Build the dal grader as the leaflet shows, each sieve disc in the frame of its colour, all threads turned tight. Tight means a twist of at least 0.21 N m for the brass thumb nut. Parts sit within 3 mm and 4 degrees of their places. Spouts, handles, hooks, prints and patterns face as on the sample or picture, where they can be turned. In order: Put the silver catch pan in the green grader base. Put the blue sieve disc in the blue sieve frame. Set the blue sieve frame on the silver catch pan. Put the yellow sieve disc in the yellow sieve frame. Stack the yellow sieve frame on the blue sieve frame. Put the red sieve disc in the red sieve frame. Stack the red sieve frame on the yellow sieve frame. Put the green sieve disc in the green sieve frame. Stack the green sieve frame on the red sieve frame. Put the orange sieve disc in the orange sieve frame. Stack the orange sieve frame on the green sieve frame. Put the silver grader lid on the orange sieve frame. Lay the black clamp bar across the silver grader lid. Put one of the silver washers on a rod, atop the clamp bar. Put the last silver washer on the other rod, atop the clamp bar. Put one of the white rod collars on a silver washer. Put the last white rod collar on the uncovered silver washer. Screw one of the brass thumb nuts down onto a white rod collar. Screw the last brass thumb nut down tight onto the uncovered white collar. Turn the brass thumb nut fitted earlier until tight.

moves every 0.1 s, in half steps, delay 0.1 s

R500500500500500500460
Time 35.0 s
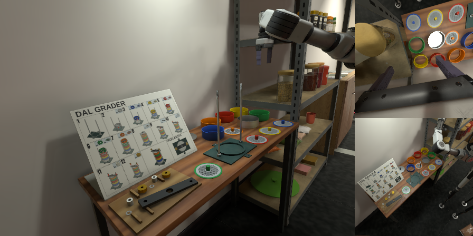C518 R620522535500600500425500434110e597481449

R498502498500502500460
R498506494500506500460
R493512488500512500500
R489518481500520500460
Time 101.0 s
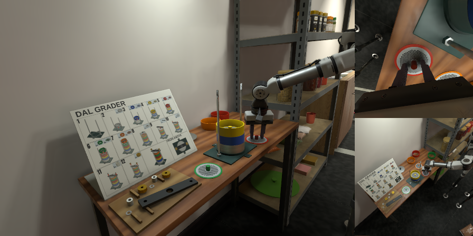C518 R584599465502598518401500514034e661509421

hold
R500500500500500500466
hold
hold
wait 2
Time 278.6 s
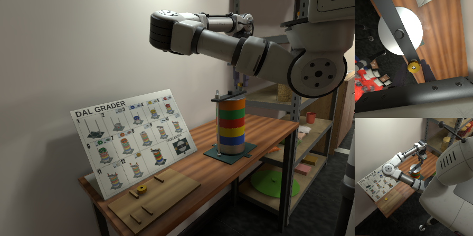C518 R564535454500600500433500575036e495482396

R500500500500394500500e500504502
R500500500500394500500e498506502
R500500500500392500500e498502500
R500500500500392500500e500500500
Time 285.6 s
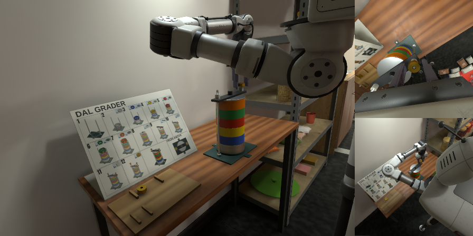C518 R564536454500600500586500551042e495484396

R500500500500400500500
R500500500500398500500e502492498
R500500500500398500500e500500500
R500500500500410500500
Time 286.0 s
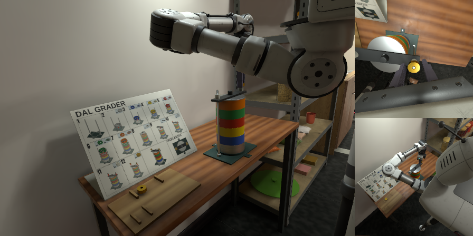C518 R564536454500600500527500596042e495482396

R498500500500426500500e498510504
R500500500500452500500
R500500500500480500500
hold
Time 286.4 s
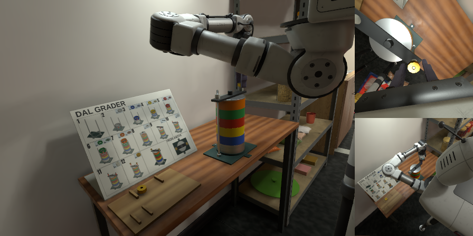C518 R564536454500600500490500600042e495483396

hold
R500498500
R500488500
R498474500
R488462501500498500500
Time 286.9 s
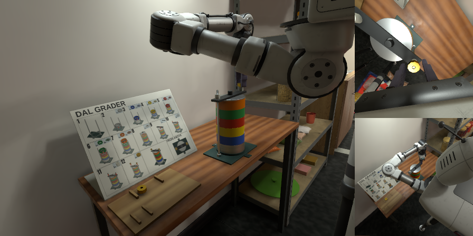C518 R564533454500600500490500600042e495482396

R470460502500496500500
R438484504500492498500
R410516504500486500500e472524446
R399538493500484500500e469530432
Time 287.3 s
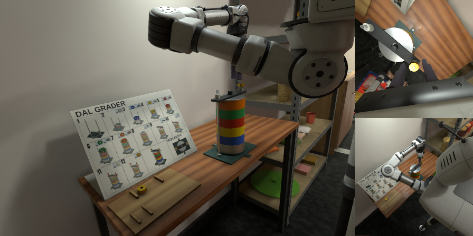C518 R554529455500600500486500599042e492484388

R400544478500484500500e471534424
R407544464500482500500e474536415
R411546454500480502500e480534411
R416546445500482502500e486534407
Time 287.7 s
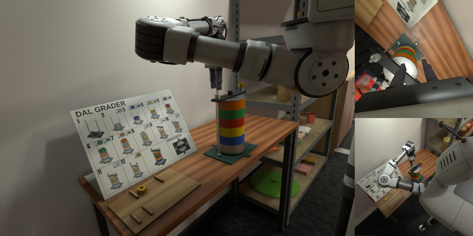C518 R533538450501600500472500596042e486492370

R418546441500482500500e494532406
R422546439500482500500e500532406
R424548435500480502500e506532407
R425546433498480502500e510532407
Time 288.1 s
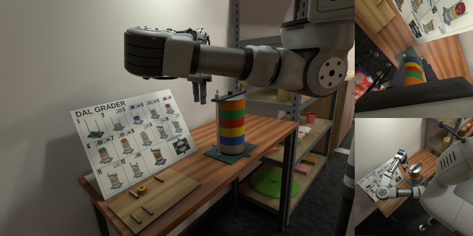C518 R516548437500600500459500591042e485499349

R427546431498482500500e516530411
R429546430500482500500e522530412
R431546428500482500500e527530418
R431546426500482500500e531530422
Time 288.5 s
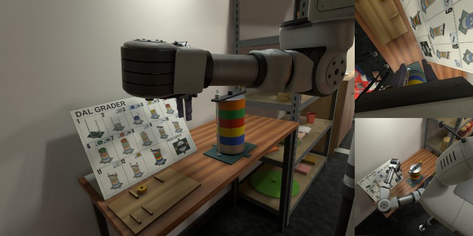C518 R500558422500600500447500585042e490506330

R431546424500482502500e535524426
R433546424498482502500e536522432
R435544424498482500500e536526438
R435544424500480500500e536524443
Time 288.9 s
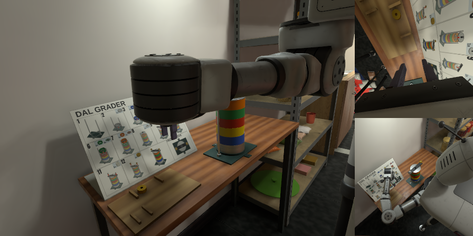C518 R485568406500600500436500577042e498512315

R435546424500480500500e535518450
R437548424500482502500
R441550428498484502500
R452556443498486500500
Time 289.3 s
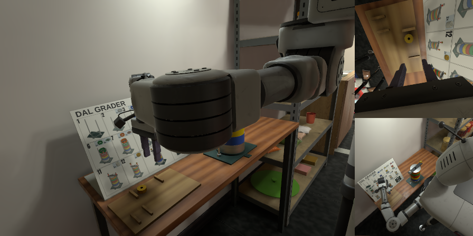C518 R471579390500600500426500567042e505517305

R465560462500490500500
R483550481
R493534492
R498516496
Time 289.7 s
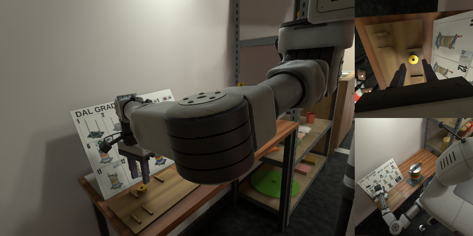C518 R465590383500600500422500562042e507523303

hold
hold
hold
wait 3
R500506502
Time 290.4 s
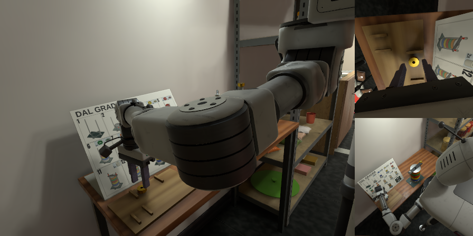C518 R465591383500600500422500562042e507523303

R500514502e498500502
R500522502
R500526502
R502524500
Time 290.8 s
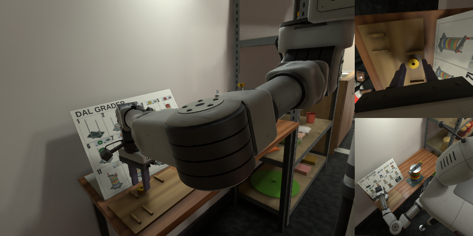C518 R465595383500600500422500562042e507525304

R500516500
R500508500
hold
hold
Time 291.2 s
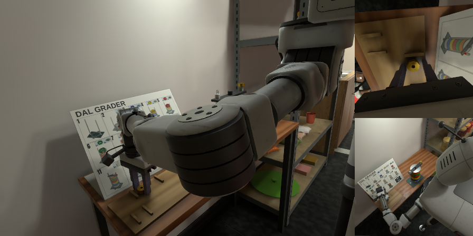C518 R465598383500600500422500562042e507526304

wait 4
R500500500500500500460
R500500500500500500460
R500500500500500500460
hold
hold
R500500500500500500471
hold
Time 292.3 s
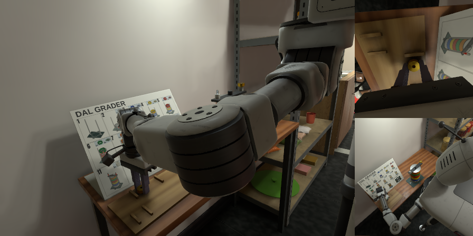C518 R465598383500600500422500562027e507526304

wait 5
R500488500
R500474500500498500500
R506458504500492500500
R513448509500484500500
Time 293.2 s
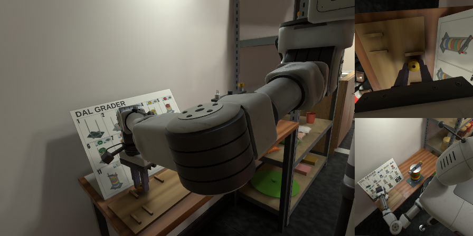C518 R465594383500600500421500561027e507524303

R519454513500474500500e496478502
R527464516500466500500e496480502
R529468520500464500500
R529470520500464500500
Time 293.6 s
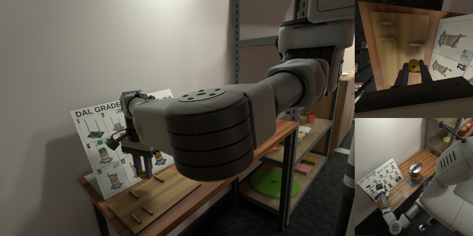C518 R470585386499600500410499543027e507520303

R529470520500462500500
R529470520500462500500
R529470520500462500500
R529470518500462498500e494488504
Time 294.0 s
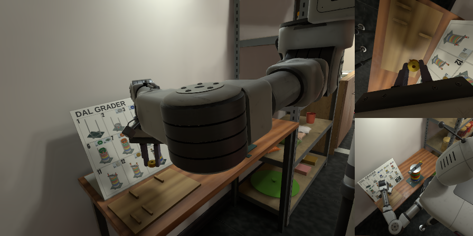C518 R476578390499600500401499516027e505518305

R527470518502464500500e494486506
R529472520500464500500e491484511
R529472520500462500500e491484509
R529470520500462500500
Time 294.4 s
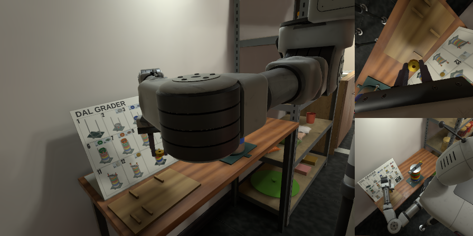C518 R482572394500600500401500488027e504515307

R529470518500462500500
R529468520502464500500
R529470520502464500500
R529470520500462498500
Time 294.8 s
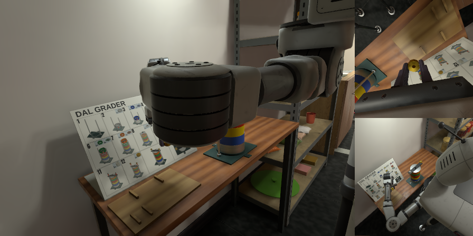C518 R490564399499600500409500458027e502512309

R529470518500462498500e491474513
R529470518500462500500
R529470520500462500500
R529472520500464500500
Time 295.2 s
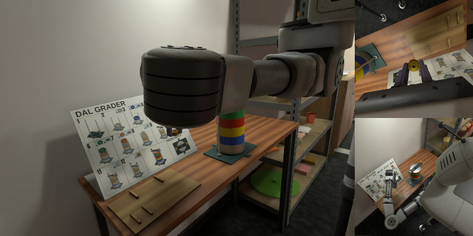C518 R495559402500600500423500437027e499506313

R529472520500464500500
R529470520502462500500
R529470518502462500500e495466516
R529470518500462500500
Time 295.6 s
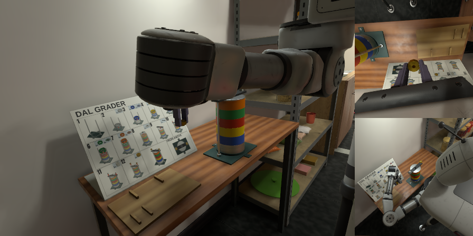C518 R502552407500600500443500417027e498500317

R529470520500462500500
R529470520500464500500
R529470518500464500500
R529470518502462498500
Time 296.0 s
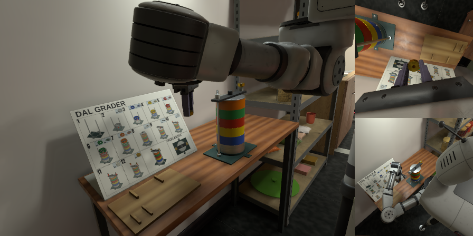C518 R508546411499600500469499405027e496493322

R529470520502462498500e503458520
R529470520500464500500
R529470518500464500500
R529470518502462500500
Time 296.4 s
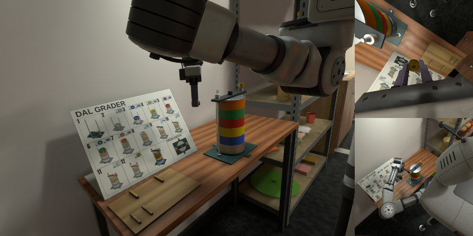C518 R515539415500600500496500400027e497483327

R529470520502462500500e494486526
R529470520500464500500e488494531
R529470520500462498500e492488531
R529470518500462500500e490492533
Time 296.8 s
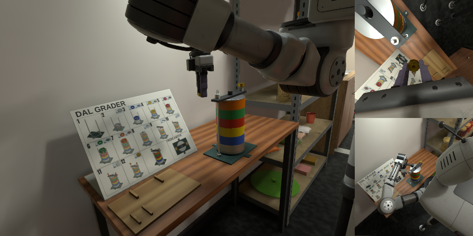C518 R521533419500600500524500403027e496480333

R531470518500462500500e494486530
R529470520500464500500e502472528
R529470520500464500500e498480530
R529474518500464498500e496488530
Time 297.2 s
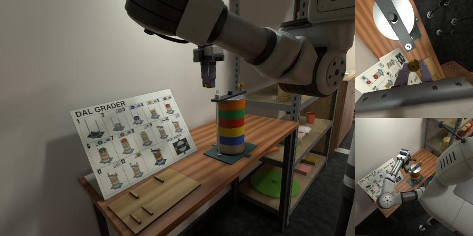C518 R528526423499600500550500414027e495476340

R523490515500468498500e501484522
R519508513500476500500
R511522507502486500500
R502524502
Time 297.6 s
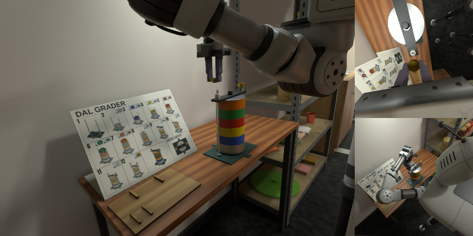C518 R532525426500600500568500426027e496473343

R500516498500500500500
R500506500
hold
hold
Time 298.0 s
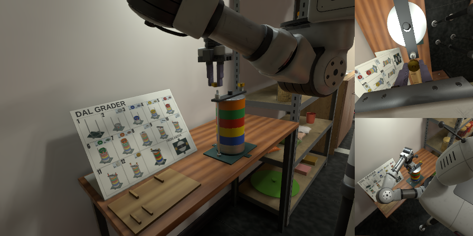C518 R533528426500600500568500427027e495474343

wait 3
R502502500
R504504502
R504506506
R504506506
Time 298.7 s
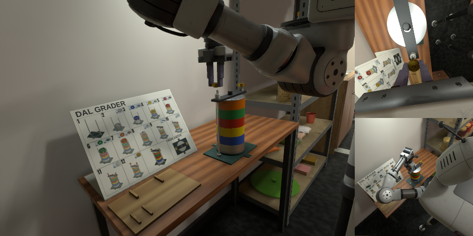C518 R533529426500600500568500427027e495474344

R506506506
R506506506
R504508504
R502508502
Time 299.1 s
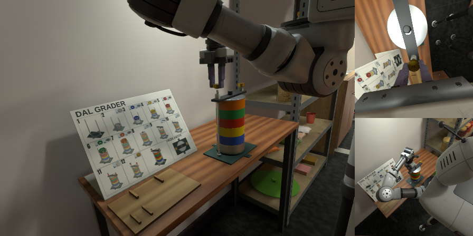C518 R534530427500600500568500427027e495473346

R500508502
R500508500
R500508500
R500510500
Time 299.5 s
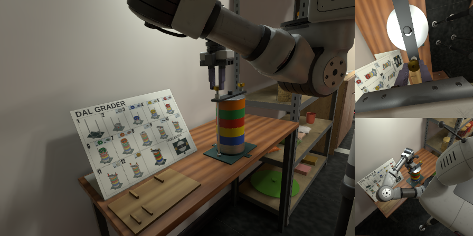C518 R534532427500600500568500427027e494474346

R500510500
R500510500
R500508500
hold
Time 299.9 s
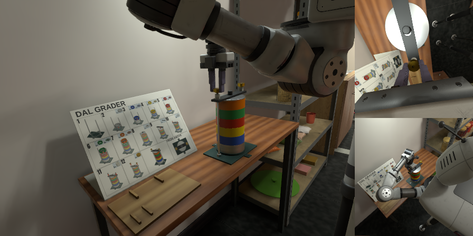C518 R534534427500600500568500427027e494475346

hold
R500504500500526500500
R500504500500556500500
R500504500500582500500
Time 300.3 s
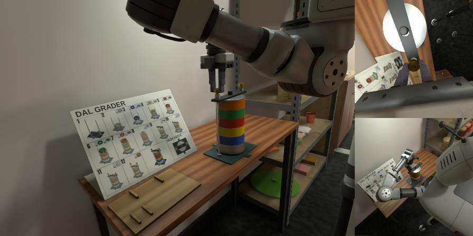C518 R534534427500600500552500415027e492478347

R500504500500600500500
R500504500500608500500e477558520
R500504500500610500500
R500504500498610500500e487536515
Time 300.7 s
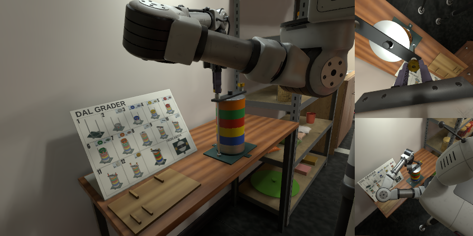C518 R534534428500600500479500402027e487490352

R500504498498610500500e495518508
R500504498500610500500e500502500
R500504498498610500500e498502500
R500504498498608502500e498500498
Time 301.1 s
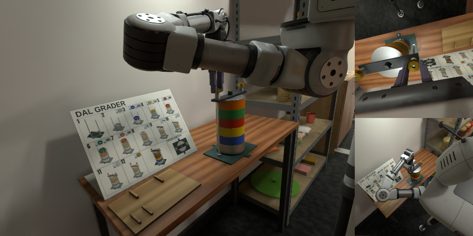C518 R534534428500600500414500448027e486492353

R500504498500608500500e502498498
R500504496498610500500e498504498
R500504496498610502500e500498498
R498504496498610502500e500500500
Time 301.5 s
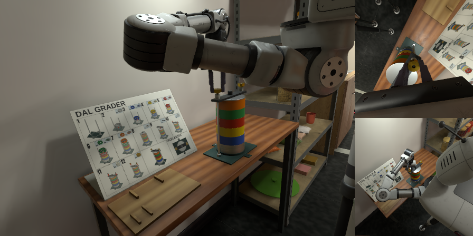C518 R535534428500600500403500526027e486492353

R498504496498610502500e500500500
R498504496498610502500e500498498
R498504498500610502500e500502500
R498504498500610502500e502498498
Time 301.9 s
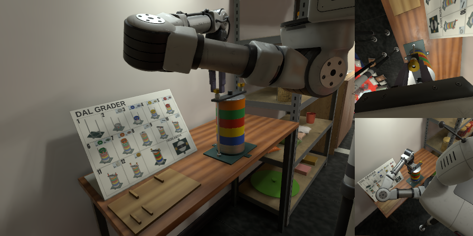C518 R535534428500600500453500588027e486493353

R496504498500608502500e500504500
R496504498500608502500e500502498
R496504498500610502500e502496498
R496504498500610502500e502500500
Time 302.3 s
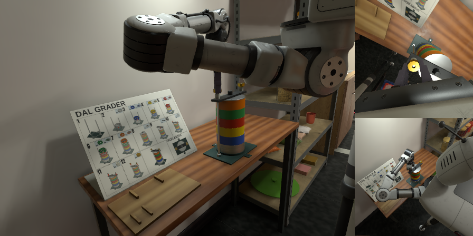C518 R535534428500600500531500595027e486492352

R496504500500610502500e502498498
R496504500500610502500e500502500
R496504500500608502500e500502500
R496504500500608502500e502498500
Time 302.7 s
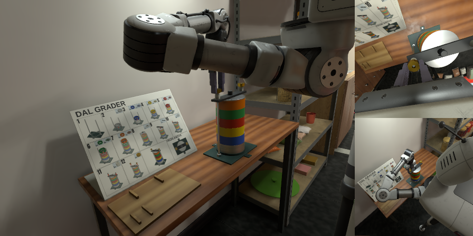C518 R535534427500600500590500543027e486493352

R498504500500606502500e500504504
R498504500500592502500e495520508
R498504500500572500500
R498504500500540500500
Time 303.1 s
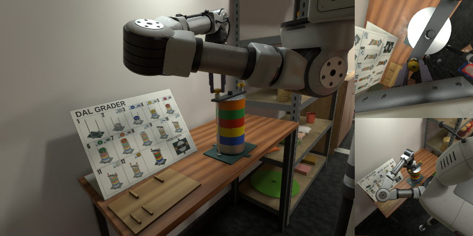C518 R534534427500600500598500478027e485496354

R498504500500514500500
hold
hold
R500500500
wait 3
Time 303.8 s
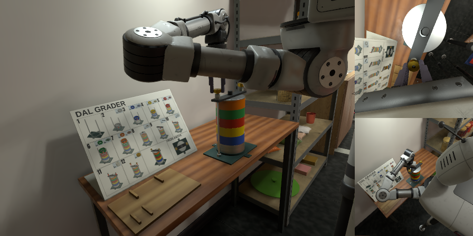C518 R534534427500600500596500472027e485498354

R500500500500500500510
R500500500500500500509
hold
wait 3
R498502500500490500500
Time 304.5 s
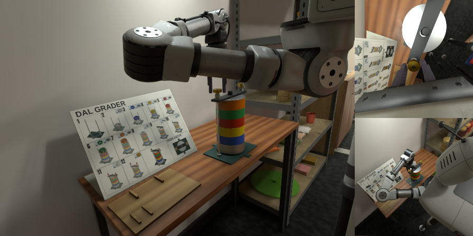C518 R534534427500600500596500472036e485497354

R498502500500466500500
R500502500500440500500e509466485
R500502500500416500500
R500500500500400500500e519444481
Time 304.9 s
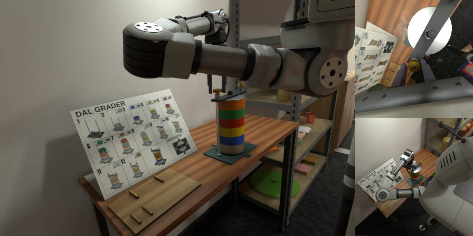C518 R534535427500600500600500504036e487492352

R500500500500394500500
R500500500500394500500
R500500500502396500500e511476489
R500500500502394500500e504494494
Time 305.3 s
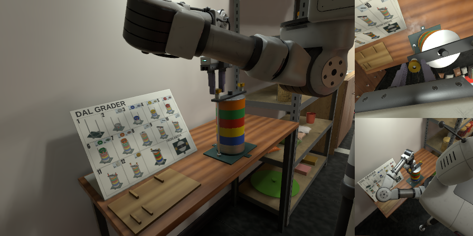C518 R534535427500600500568500574036e490482348

R500500500500394500500e504492498
R500500500500394500500e500498502
R500500502500394500500e496506504
R500500502500394500500e500498504
